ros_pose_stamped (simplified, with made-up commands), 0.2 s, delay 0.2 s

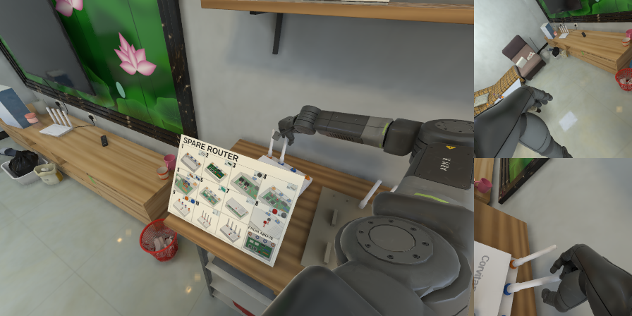R 441 -639 171, 5 -35 -94, 95 -28 16, 19, tips 15 23 124, 15 70 126, 6 44 74, -10 40 66, -21 39 59. L 295 417 426, 0 0 -100, -98 -17 0, 96, tips 15 12 123, 21 -106 124, 4 -106 125, -13 -107 122, -28 -104 102. Base. Head -39 40. Camera 66 -54 640, 58 -48 -66, -63 -77 1
right_pose: {position: {x: 0.4407, y: -0.6386, z: 0.1711}, orientation: {x: 0.795, y: 0.580, z: -0.082, w: 0.158}}
right_gripper: {position: 0.0188}
right_thumb: {thumb_x: 0.0149, thumb_y: 0.0233, thumb_z: 0.1240}
right_index: {index_x: 0.0154, index_y: 0.0701, index_z: 0.1256}
right_middle: {middle_x: 0.0064, middle_y: 0.0440, middle_z: 0.0740}
right_ring: {ring_x: -0.0097, ring_y: 0.0403, ring_z: 0.0658}
right_little: {little_x: -0.0212, little_y: 0.0394, little_z: 0.0594}
left_pose: {position: {x: 0.2954, y: 0.4173, z: 0.4256}, orientation: {x: -0.766, y: 0.643, z: -0.002, w: 0.000}}
left_gripper: {position: 0.0960}
left_thumb: {thumb_x: 0.0151, thumb_y: 0.0120, thumb_z: 0.1231}
left_index: {index_x: 0.0211, index_y: -0.1057, index_z: 0.1242}
left_middle: {middle_x: 0.0040, middle_y: -0.1062, middle_z: 0.1253}
left_ring: {ring_x: -0.0125, ring_y: -0.1069, ring_z: 0.1215}
left_little: {little_x: -0.0281, little_y: -0.1044, little_z: 0.1022}
base: {forward: 0.0000, left: 0.0000, turn_left: 0.000}
head: {pan: -0.686, tilt: 0.700}

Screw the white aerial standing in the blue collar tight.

right_pose: {position: {x: 0.4393, y: -0.6339, z: 0.1635}, orientation: {x: 0.614, y: 0.707, z: -0.169, w: 0.307}}
right_gripper: {position: 0.0190}
right_thumb: {thumb_x: 0.0151, thumb_y: 0.0230, thumb_z: 0.1240}
right_index: {index_x: 0.0153, index_y: 0.0703, index_z: 0.1256}
right_middle: {middle_x: 0.0063, middle_y: 0.0440, middle_z: 0.0737}
right_ring: {ring_x: -0.0098, ring_y: 0.0404, ring_z: 0.0655}
right_little: {little_x: -0.0210, little_y: 0.0394, little_z: 0.0594}
left_pose: {position: {x: 0.2953, y: 0.4172, z: 0.4257}, orientation: {x: -0.766, y: 0.643, z: -0.002, w: 0.000}}
base: {forward: -0.0001, left: -0.0001, turn_left: 0.000}
